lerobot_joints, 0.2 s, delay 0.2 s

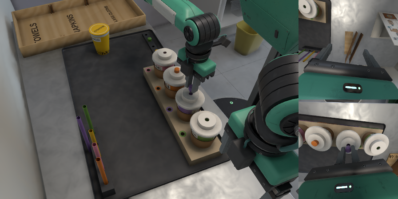R joints 85 5 -88 103 -95 92 -99, 448 104 937, 0 0 -100, -27 96 0, 18. L joints 102 69 -85 99 97 -106 30, 548 452 1096, 0 -1 -100, 1 100 -1, 99. Torso joints 608. Camera 764 569 1516, -23 -61 -76, -94 35 -1
{"right_j1.pos": 84.7, "right_j2.pos": 5.5, "right_j3.pos": -88.0, "right_j4.pos": 102.6, "right_j5.pos": -95.0, "right_j6.pos": 92.3, "right_j7.pos": -98.6, "right_grip.pos": 16, "left_j1.pos": 102.1, "left_j2.pos": 68.9, "left_j3.pos": -84.6, "left_j4.pos": 98.6, "left_j5.pos": 97.2, "left_j6.pos": -105.7, "left_j7.pos": 30.4, "left_grip.pos": 90, "t1.pos": 608.5}

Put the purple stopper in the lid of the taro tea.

{"right_j1.pos": 84.3, "right_j2.pos": 5.2, "right_j3.pos": -88.8, "right_j4.pos": 102.5, "right_j5.pos": -96.0, "right_j6.pos": 91.9, "right_j7.pos": -98.5, "right_grip.pos": 11, "left_j1.pos": 102.1, "left_j2.pos": 68.9, "left_j3.pos": -84.6, "left_j4.pos": 98.6, "left_j5.pos": 97.2, "left_j6.pos": -105.7, "left_j7.pos": 30.4, "left_grip.pos": 90, "t1.pos": 608.5}
